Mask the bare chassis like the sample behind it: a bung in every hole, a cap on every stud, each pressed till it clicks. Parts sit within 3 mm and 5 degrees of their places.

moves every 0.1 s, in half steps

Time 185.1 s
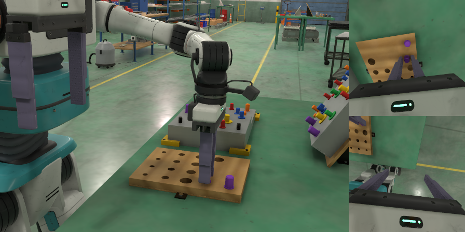C517 R455546397500600500472500404128e400504353 L520598451500600500472500404029e510530525

hold
hold
hold
hold
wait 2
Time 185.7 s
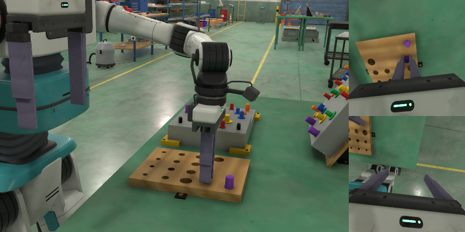C517 R455546397500600500472500404128e400504353 L520598451500600500471500404016e510530525

L500482502
L502464509
L516456534
L528456563
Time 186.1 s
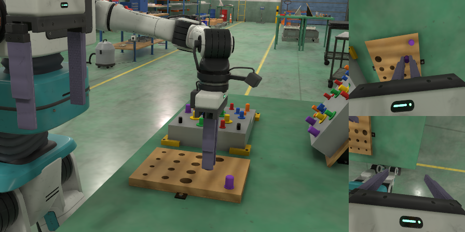C517 R455546397500600500472500404128e400504353 L522591456500600500472500404016e511527529

L536462583
L541468592
L542472596
L542474596
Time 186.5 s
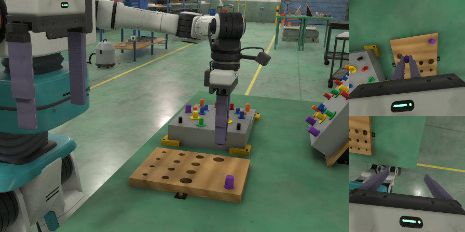C517 R455546397500600500472500404128e399504353 L531583477500600499471499404016e514523548

L543478599
L543480599
L543482599
L542486596
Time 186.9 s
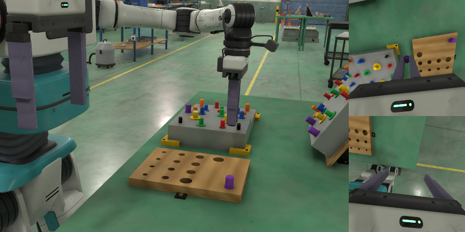C517 R455546397500600500472500404128e399504353 L541579499500600499471499404016e511521566

L539494589
L533500578
L523508558
L515514536
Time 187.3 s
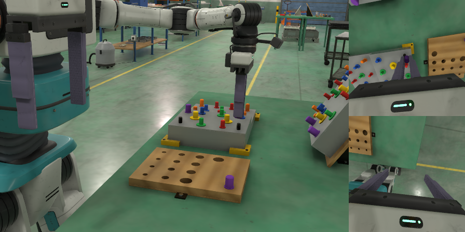C517 R455546397500600500472500404128e399504353 L547580514500600500471499404016e508520577

L509510516
hold
hold
hold
L500508500
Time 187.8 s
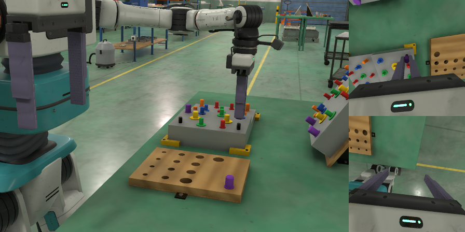C517 R455546397500600500472500404128e400504353 L548581515500600500471500404016e507520578

L500518500
L500522500
L500522500
L500526500
